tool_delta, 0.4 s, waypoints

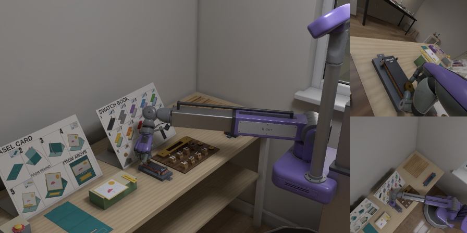R -131 1104 1732, 0 100 -1, -25 -1 -97, 8, tips 17 29 104, 17 70 106, 7 33 72, -8 30 66, -17 31 58. Base. Camera 1135, 0 45 90, 100 0 0

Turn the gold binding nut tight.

R501499500500500532495t500503499i501495498m500500500r500500498l501500501 B500500500
